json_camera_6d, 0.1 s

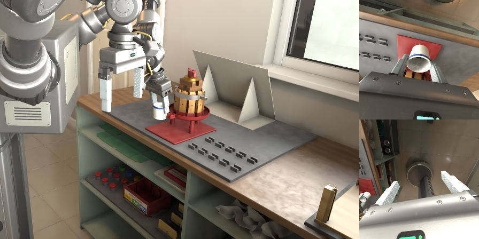R -131 -48 809, -8 92 38, -47 30 -83, 110. L -72 -46 1323, 11 84 54, -68 -33 65, 54. Base. Camera 598, 8 -92 -38
{"right": {"position": [-0.131, -0.048, 0.809], "rotation": [0.880, 0.241, -0.409, -0.468, 0.304, -0.830], "gripper": 0.110}, "left": {"position": [-0.072, -0.046, 1.323], "rotation": [-0.720, 0.439, -0.537, -0.685, -0.328, 0.651], "gripper": 0.054}, "base": [0.000, 0.000, 0.000]}

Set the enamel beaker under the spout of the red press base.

{"right": {"position": [-0.131, -0.048, 0.809], "rotation": [0.880, 0.241, -0.408, -0.468, 0.303, -0.830], "gripper": 0.110}, "left": {"position": [-0.076, 0.000, 1.343], "rotation": [-0.716, 0.442, -0.540, -0.689, -0.324, 0.648], "gripper": 0.044}, "base": [0.000, 0.000, 0.000]}
